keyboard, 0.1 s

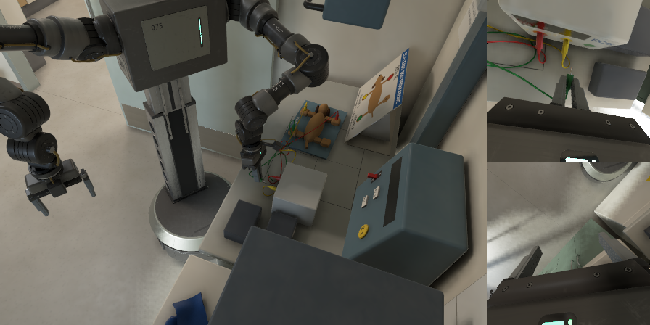R -462 744 517, 0 100 0, 86 0 52, 110. L 57 943 763, 17 96 -22, -40 -13 -91, 12. Base. Camera 1873, 0 75 66, 100 -1 0

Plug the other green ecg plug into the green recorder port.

L> a2 f4 s8 k1 q1 l2 x12
